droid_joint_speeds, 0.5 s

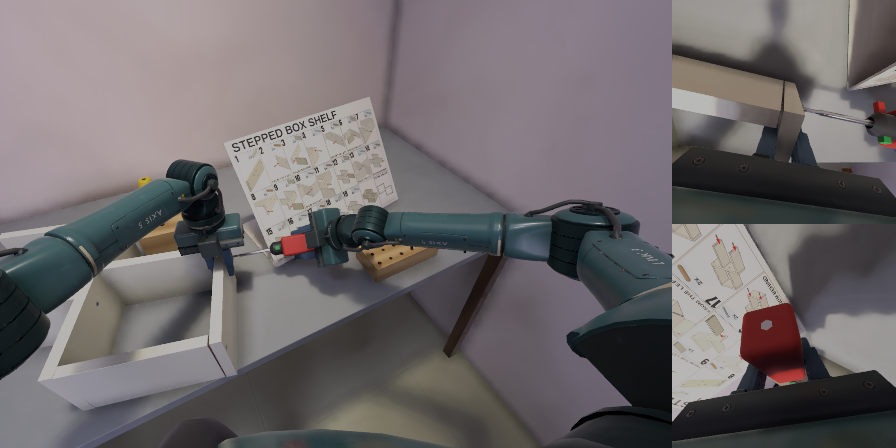R joints 57 45 -82 90 -129 23 141, 588 -137 80, 62 49 -61, -73 9 -67, 42. L joints 74 -1 -83 41 -104 86 33, 572 27 84, -6 1 -100, -15 -99 0, 18. Torso joints 403. Base. Head -22 42. Camera 107 -32 578, 69 -28 -67, -37 -93 0

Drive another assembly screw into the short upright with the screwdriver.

[0.00, 0.00, 0.00, 0.00, 0.00, 0.00, 0.00, 0.71, 0.00, 0.00, 0.00, 0.00, 0.00, 0.00, 0.00, 1.00, 0.000, 0.000, 0.000, 0.000, 0.00, 0.00]
